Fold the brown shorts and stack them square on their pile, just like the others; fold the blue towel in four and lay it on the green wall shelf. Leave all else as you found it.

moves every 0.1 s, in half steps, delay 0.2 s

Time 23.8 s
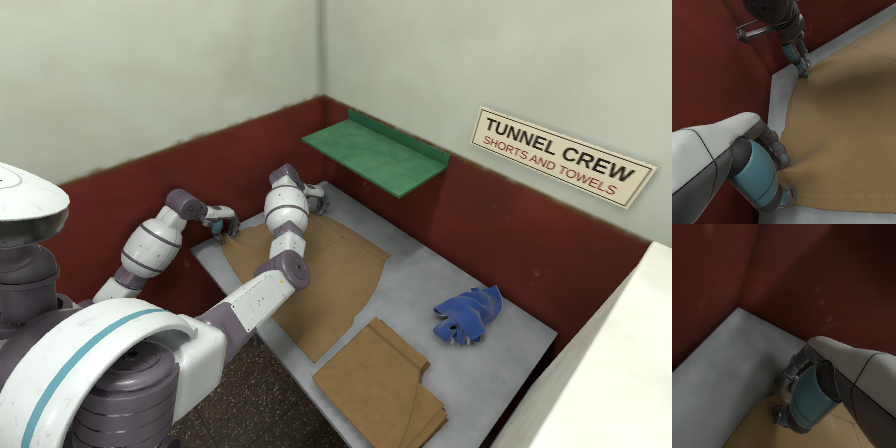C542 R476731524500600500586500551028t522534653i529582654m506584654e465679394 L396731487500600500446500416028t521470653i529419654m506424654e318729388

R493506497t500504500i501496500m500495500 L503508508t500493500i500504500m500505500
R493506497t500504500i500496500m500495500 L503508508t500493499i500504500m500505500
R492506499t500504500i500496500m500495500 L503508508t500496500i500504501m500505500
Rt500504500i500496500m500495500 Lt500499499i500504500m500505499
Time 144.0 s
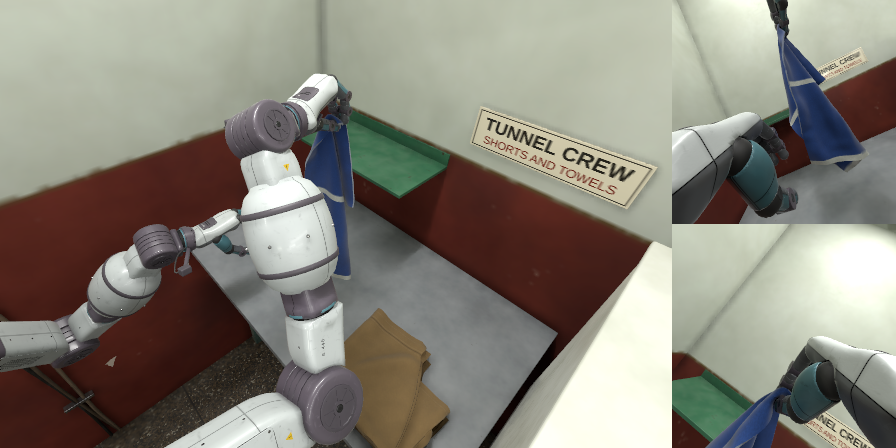C542 R499581423540571558540430559000t521546654i528568656m506565654e493651307 L443670422557576531448563442049t521477653i530407654m506407654e314723372

L512512531472506485500
L512512531470506485500
L513510532470506485500
L515512531470508485500
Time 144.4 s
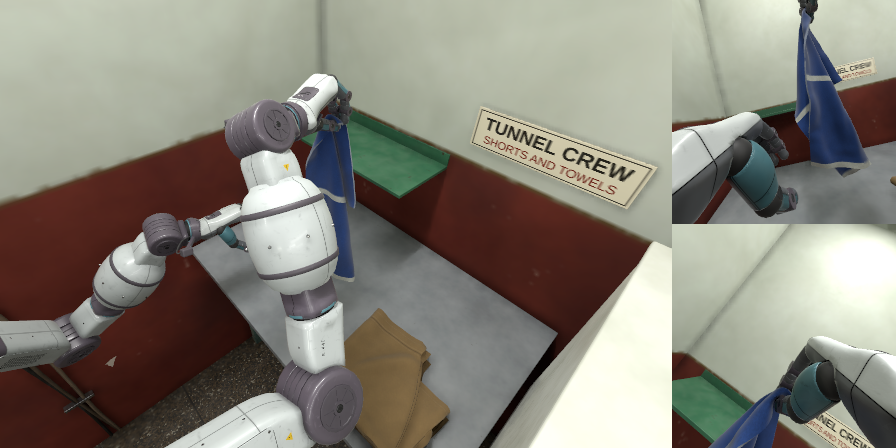C542 R499581423540571558540430559000t521546654i528568656m506565654e493651307 L445672426564575516450556434049t521477653i530407654m506407654e315723372

L516512530469508483500
L516514530469506483500
L518514529467506484500
L520514528467506484500
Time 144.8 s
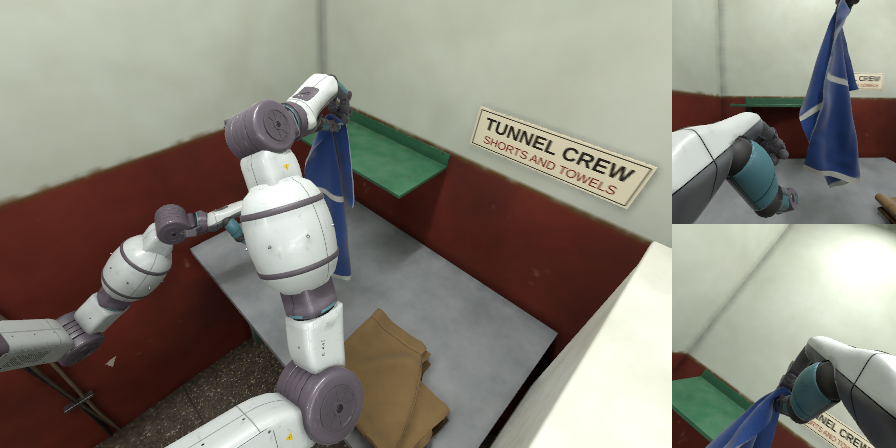C542 R499581422540571558540429559000t521546654i528568656m506565654e493651307 L448675432572569496452546425049t521477653i530407654m506407654e317722373

L520514525469506483500
L522514524469506483500
L522514521469508483500
L521514519470506485500
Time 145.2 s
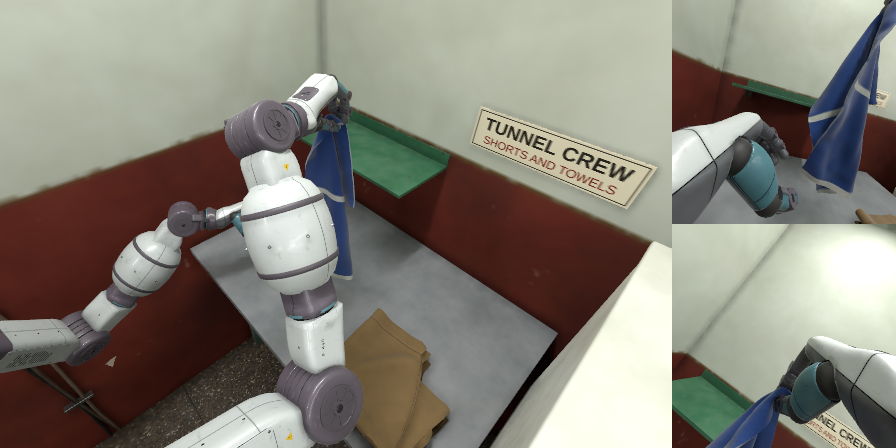C542 R499581423540571558540430559000t521546654i528568656m506565654e493651307 L453677438580555475452531418049t521477653i530407654m506407654e321722373

L520514518471506486500
L521512517472506485500
L522512514475506486500
L521512512476504487500
